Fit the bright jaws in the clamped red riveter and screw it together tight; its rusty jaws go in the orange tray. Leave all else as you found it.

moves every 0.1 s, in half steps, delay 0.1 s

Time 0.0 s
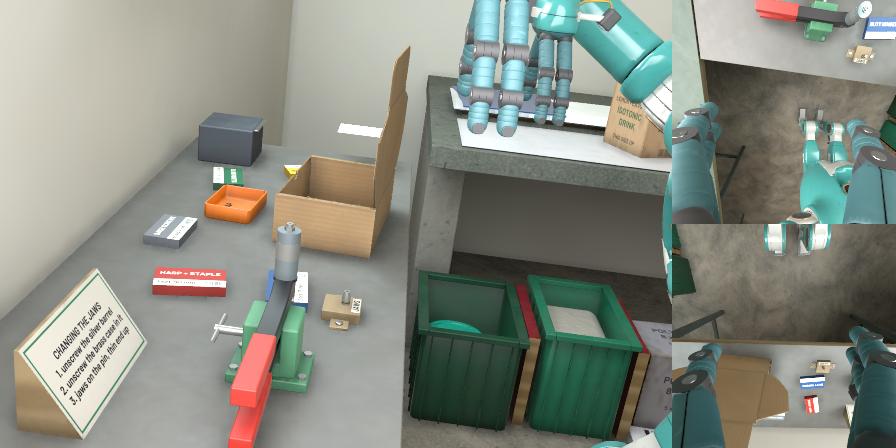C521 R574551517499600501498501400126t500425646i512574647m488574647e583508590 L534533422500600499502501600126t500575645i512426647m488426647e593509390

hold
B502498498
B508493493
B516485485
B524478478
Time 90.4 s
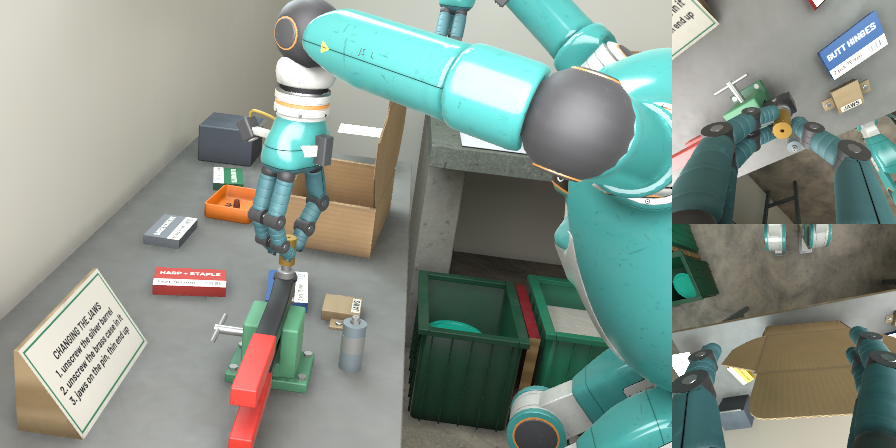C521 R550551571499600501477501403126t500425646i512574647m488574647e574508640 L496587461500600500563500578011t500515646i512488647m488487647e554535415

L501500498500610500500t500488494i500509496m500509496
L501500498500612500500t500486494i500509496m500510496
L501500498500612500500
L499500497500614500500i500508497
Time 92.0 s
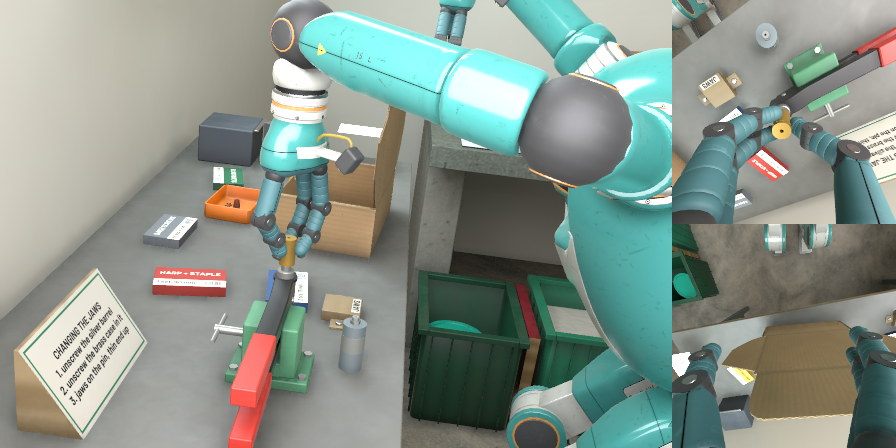C521 R550551571499600501477501403126t500425646i512574647m488574647e574508640 L495588461501600500430500428007t500513644i512490646m488488646e554537415

L497500503500612500500e499494502
L497500503500612500500
L499500504500614500500
L499500502500608500500t500491496i500507497m500508497
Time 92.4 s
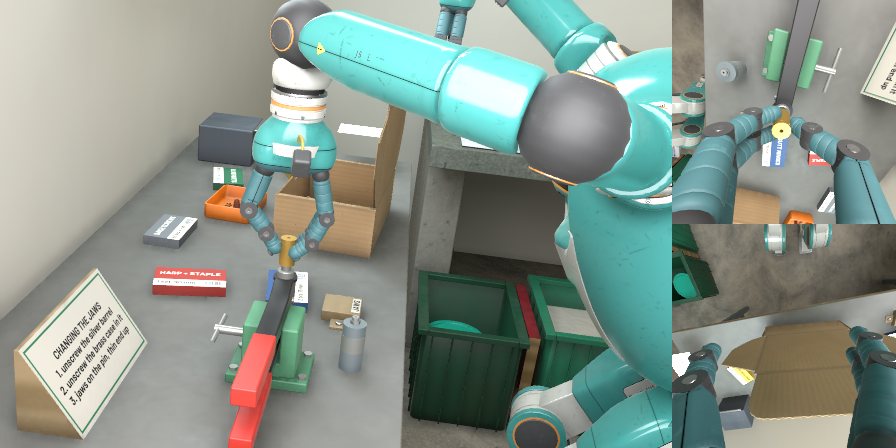C521 R550551571499600501477501403126t500425646i512574647m488574647e574508640 L495588461500600500400500503007t500513644i512490646m488488646e554536415

L499500502500570500500t500497499i500502499m500503499
L499500502500528500500t500501500i500499500m500499500
Lt500502500i500498500m500498500
Lt500503500i500497500m500497500
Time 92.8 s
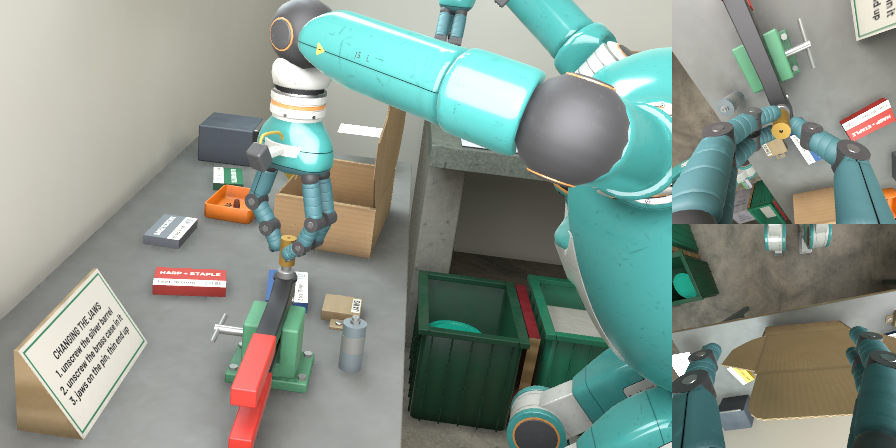C521 R550551571500600501477501403126t500425646i512574647m488574647e574508640 L495588461500600500415500553009t500514645i512488646m488487646e553537415

Lt500504500i500497500m500497500
Lt500503500i500497500
Lt500501500
L500500500500490500500
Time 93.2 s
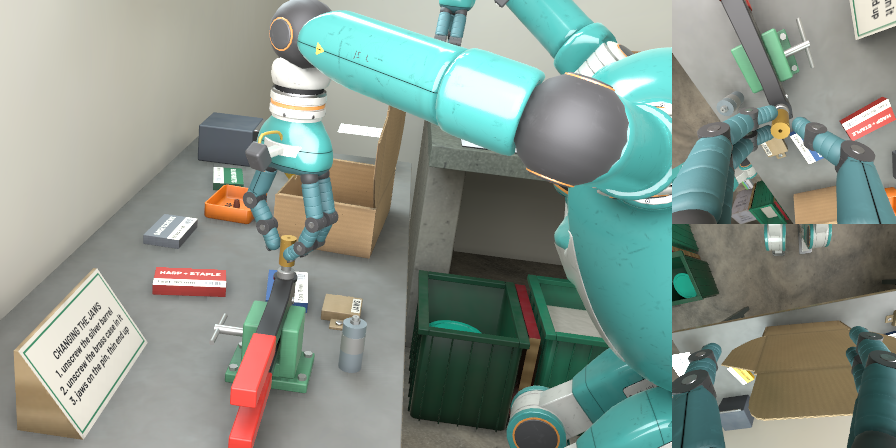C521 R550551571500600501477501403126t500425646i512574647m488574647e574508640 L495588461500600500415500553016t500517645i512485646m488484646e553537415

L501500498500454500500
L501500498500416500500
L501500498500398500500i500498500
L501500498500396500500t500501500m500499500
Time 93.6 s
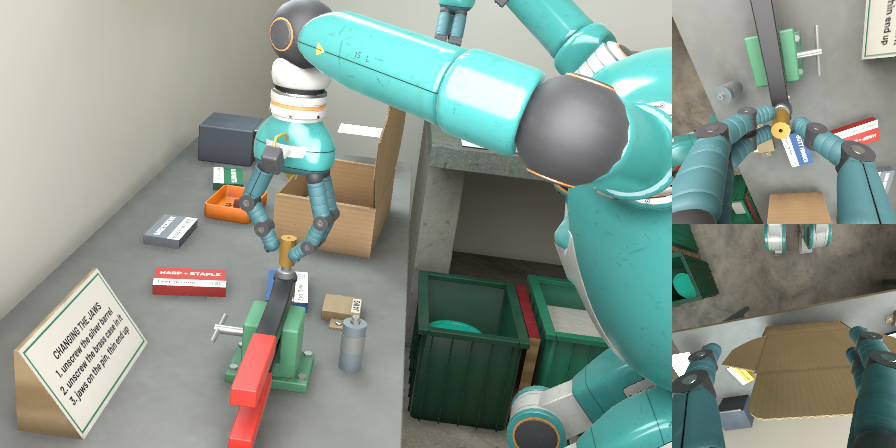C521 R550551571500600501477501403126t500425646i512574647m488574647e574508640 L495588461500600500403500523016t500517645i512484646m488483646e553537415

L501500498500396500500t500502501i500498500m500498500
L501500498500396500500i500498500
L501500498500396500500t500502501
L501500498500396500500e504492499
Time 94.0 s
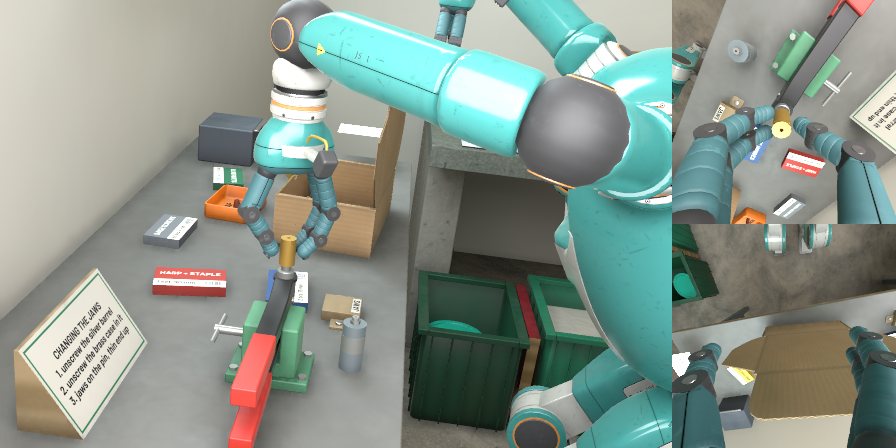C521 R550551571500600501477501403126t500425646i512574647m488574647e574508640 L495588461500600500414500449020t500519645i512482646m488482646e554537415

L501500498502396501500
L502498501502394501500
L502502501500394500500
L502500501500396500500
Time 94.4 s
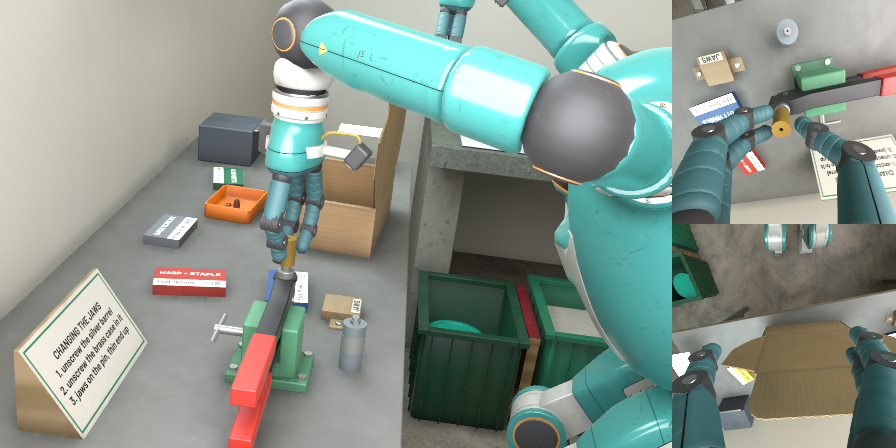C521 R550551571500600501477501403126t500425646i512574647m488574647e574508640 L495588461500600500474500404021t500520646i512481646m488481646e554536414

L502500501500396500500
L502500501502396501500
L502500501502396501500
L500500500501396498500
